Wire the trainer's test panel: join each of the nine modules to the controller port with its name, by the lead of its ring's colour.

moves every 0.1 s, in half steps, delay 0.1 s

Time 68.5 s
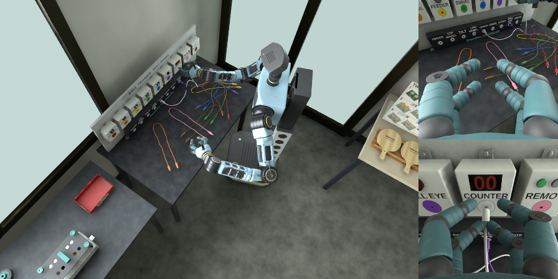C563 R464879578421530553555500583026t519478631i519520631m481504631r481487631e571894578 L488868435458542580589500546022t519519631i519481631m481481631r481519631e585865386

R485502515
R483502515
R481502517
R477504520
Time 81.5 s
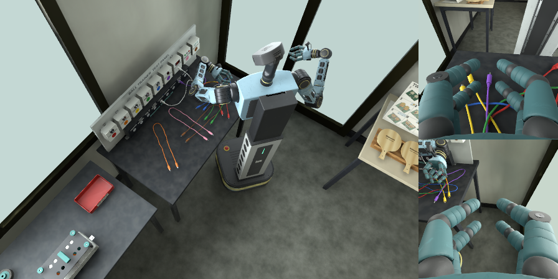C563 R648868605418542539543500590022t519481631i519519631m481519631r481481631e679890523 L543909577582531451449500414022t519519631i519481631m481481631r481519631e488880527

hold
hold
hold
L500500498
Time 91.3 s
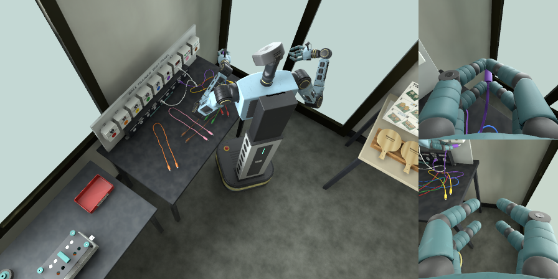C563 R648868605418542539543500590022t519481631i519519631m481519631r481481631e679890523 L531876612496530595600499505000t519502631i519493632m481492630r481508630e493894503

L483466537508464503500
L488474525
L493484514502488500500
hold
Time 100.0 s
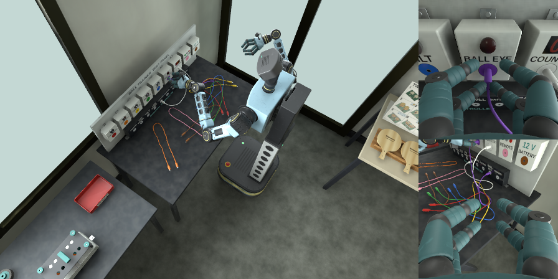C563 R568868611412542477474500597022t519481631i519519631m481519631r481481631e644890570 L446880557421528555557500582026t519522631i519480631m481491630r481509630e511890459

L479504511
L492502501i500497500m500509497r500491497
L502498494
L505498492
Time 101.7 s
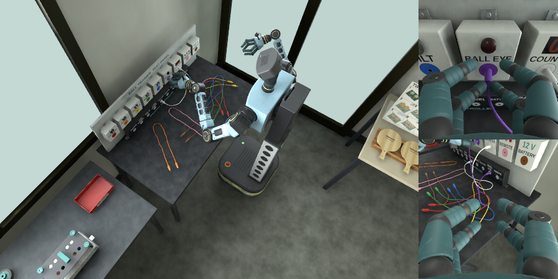C563 R567868611412542477474500597022t519481631i519519631m481519631r481481631e644890569 L446879557421528555557500582029t519522631i519478631m481491630r481510630e511891458

L513494489t500497500i500503500m500485500r500514500
L532484476m500495500r500505500e503506482
L557474460498504498500m500501500r500499500e506510464
L578466443494512494500e504510446
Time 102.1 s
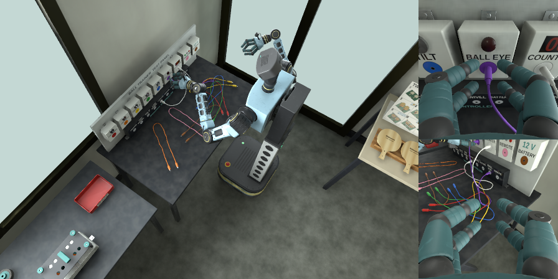C563 R567868611412542476474500597022t519481631i519519631m481519631r481481631e644890569 L449878555421528555557500582023t519519631i519481631m481478631r481522631e512892457

L587466436489520485500e496504440
L581470435483528479500
L568476438478534474500r500499500
L552482439474538474500
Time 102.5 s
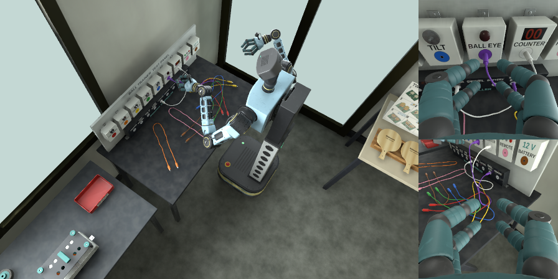C563 R567868611412542476474500597022t519481631i519519631m481519631r481481631e644890569 L461874546429536561565500576022t519519631i519481631m481480631r481520631e512893449

L537486434472540474500
L523488427471542478500
L512488419475544482500
L504490410483548489500
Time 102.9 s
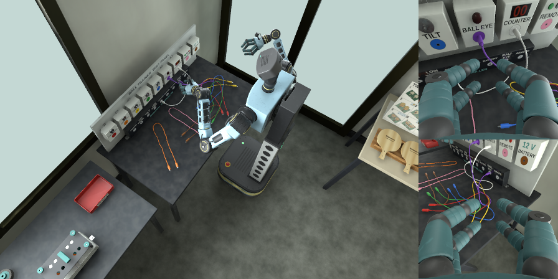C563 R567868611412542476474500597022t519481631i519519631m481519631r481481631e644890569 L467872537448553567579501561022t519519631i519481631m481481631r481519631e507889441

L501490404494550496500
L497492402506552502500
L495492399518550505500
L491492397526548508500
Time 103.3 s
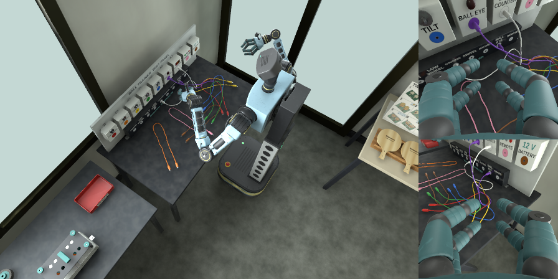C563 R567868611412542476474500597022t519481631i519519631m481519631r481481631e644890569 L468872523469557576592500538022t519519631i519481631m481481631r481519631e506885425

L488490387528544508500
L483490373524540506500
L481488360518532505500
L480488350512520503500
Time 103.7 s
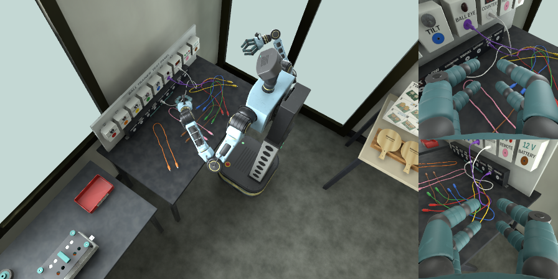C563 R567868611412542476474500597022t519481631i519519631m481519631r481481631e644890570 L466871506486546588599500515022t519519631i519481631m481481631r481519631e517883409

L482488348
L482488346
L486490359
L486492375
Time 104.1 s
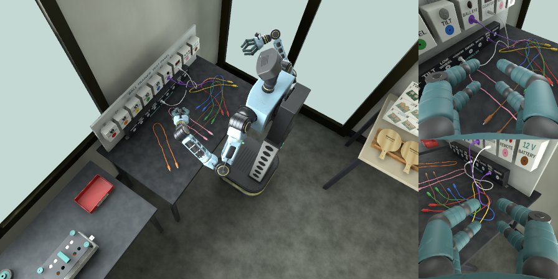C563 R567868611412542476474500597022t519481631i519519631m481519631r481481631e644890570 L463869483492542590600500509022t519519631i519481631m481481631r481519631e526883403

L490494407
L494496441
hold
hold
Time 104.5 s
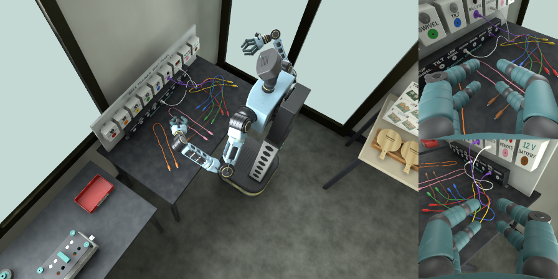C563 R567868611412542477474500597022t519481631i519519631m481519631r481481631e644890570 L462868470492542590600500509022t519519631i519481631m481481631r481519631e530883401

hold
L502498498
hold
B500502502
B500509506
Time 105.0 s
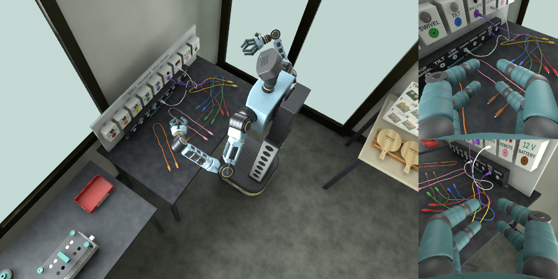C563 R567868611412542477474500597022t519481631i519519631m481519631r481481631e644890570 L462868469492543590600500509022t519519631i519481631m481481631r481519631e530883401

B500520513
B499532521
B498542527
B498550533
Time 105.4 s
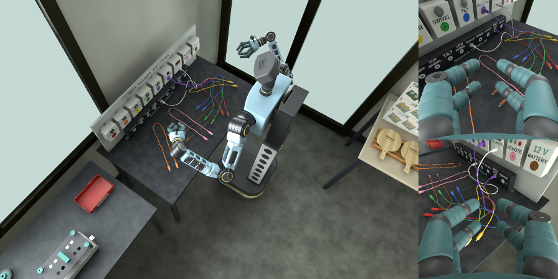C563 R556868602414542472470500595022t519481631i519519631m481519631r481481631e636890565 L458868455488543590599500514022t519519631i519481631m481481631r481519631e529883393

B498556537
B497561541
B496565543
B496567545
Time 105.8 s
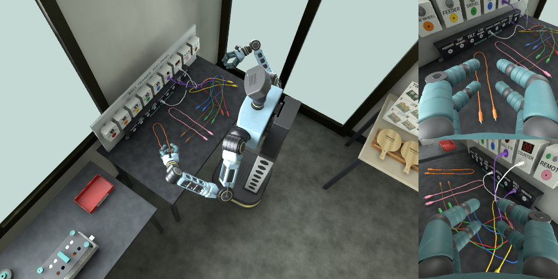C563 R531868576417542463459500591022t519481631i519519631m481519631r481481631e616890549 L449868420478543588597500524022t519519631i519481631m481481631r481519631e527883367

B497567545
B497564543
B497560540
B497555537
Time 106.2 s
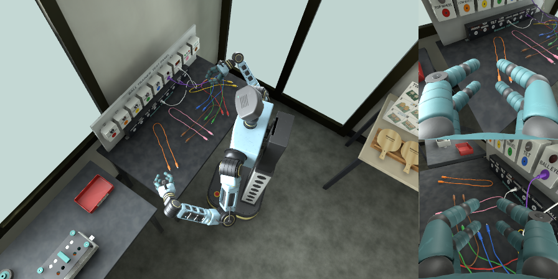C563 R505868543423543453448500585022t519481631i519519631m481519631r481481631e593890528 L444868377467542584593500537022t519519631i519481631m481481631r481519631e529883335

B498548533
B499540527
B499530520
B499520513
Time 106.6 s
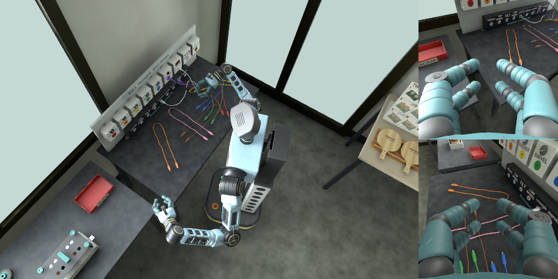C563 R490868518427543446441500580022t519481631i519519631m481519631r481481631e578890509 L444868347459542581589500545022t519519631i519481631m481481631r481519631e532883311

hold
hold
hold
hold
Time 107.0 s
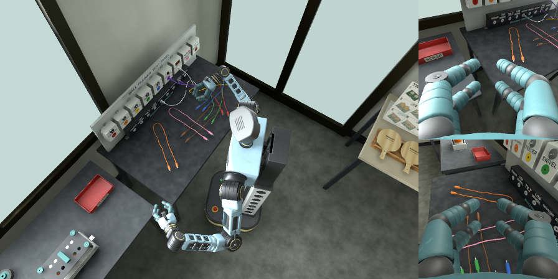C563 R488868514428542445439500580022t519481631i519519631m481519631r481481631e575890505 L445868343458542580589500546022t519519631i519481631m481481631r481519631e534883306

hold
hold
hold
hold
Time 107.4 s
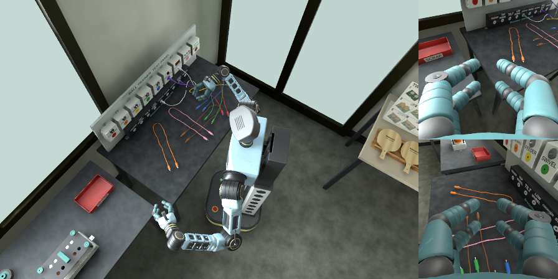C563 R488868514428542445439500580022t519481631i519519631m481519631r481481631e575890505 L445868342458542580589500546022t519519631i519481631m481481631r481519631e534883306

hold
R507518517
R514538533498498502500
R522564554498496504500
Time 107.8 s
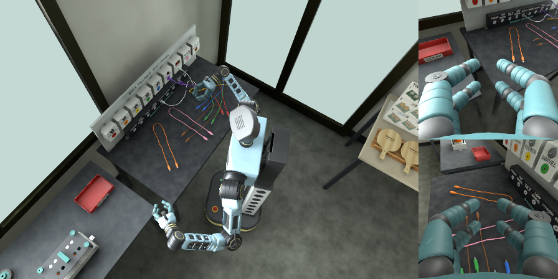C563 R488869515428542445439500579022t519481631i519519631m481519631r481481631e575890505 L445868343458542580589500546022t519519631i519481631m481481631r481519631e534883306

R529584570496492506500
R532598582495490508500
R536606589493490508500e513484519
R536610591493490508500e508476533
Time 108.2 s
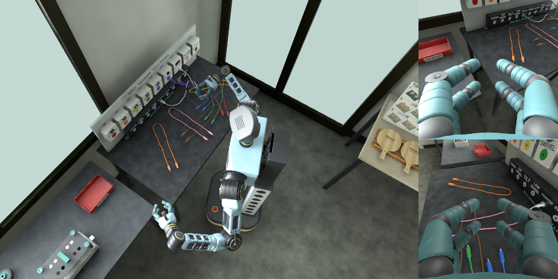C563 R492882525429538441436500577022t519481631i519519631m481519631r481481631e576891503 L445868343458542580589500546022t519519631i519481631m481481631r481519631e534883306

R536612591493490508500e507466547
R532616584495490508500e494464552
R525616572496492506500e479468549
R511610547498494504500
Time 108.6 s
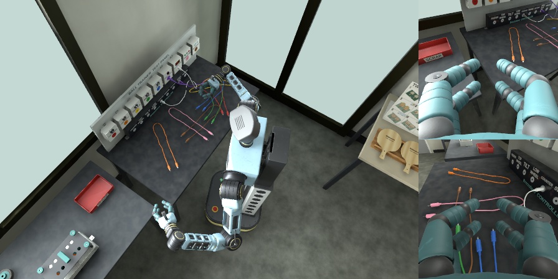C563 R497899539431532435431500573022t519481631i519519631m481519631r481481631e576887509 L445868343458542580589500546022t519519631i519481631m481481631r481519631e534883306

R499594522
R494564506
hold
R498512498
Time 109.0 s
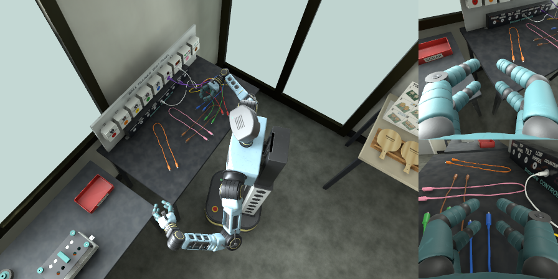C563 R498913543432530433430500571022t519481631i519519631m481519631r481481631e571885513 L445868343458543580589500546022t519519631i519481631m481481631r481519631e534883306

R500504498
hold
hold
R495514492
R487528485t500506498i500491497m500492498r500509497
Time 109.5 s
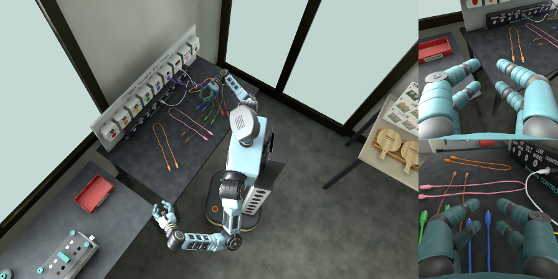C563 R497914543432531433430500571022t519481631i519519631m481519631r481481631e571885513 L445868343458543580589500546022t519519631i519481631m481481631r481519631e534883306

R481540479t500502500i500498500m500498501r500502500
R478544476t500508497i500488496m500489496r500512496
R480542477t500499501i500502501m500501501r500498501
R483540479m500502501
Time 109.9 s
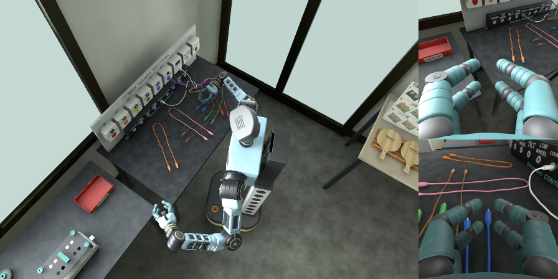C563 R495919540432531433430500571013t519485630i519514630m481514630r481486630e569886512 L445868343458543580589500546022t519519631i519481631m481481631r481519631e534883306

R487532483
R491526489
R494516494
hold
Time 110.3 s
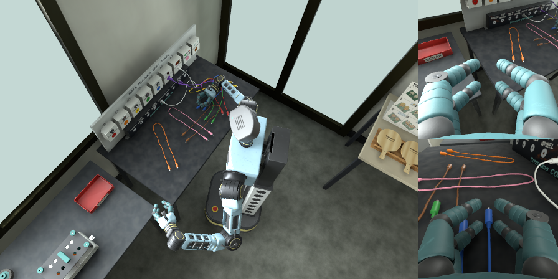C563 R492924538432531433430500571016t519484631i519516631m481516631r481484631e567888511 L445868343458543580589500546022t519519631i519481631m481481631r481519631e534883306

hold
Rm500501500r500499501
hold
hold
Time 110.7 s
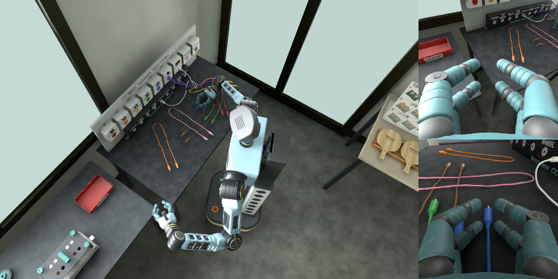C563 R492925537432531433430500571016t519484631i519517631m481516631r481484631e567888511 L445868343458542580589500546022t519519631i519481631m481481631r481519631e534883306

Rr500498501
hold
Rt500505500i500496500m500496500r500504500
hold
Rt500505500i500496500m500496500r500505500
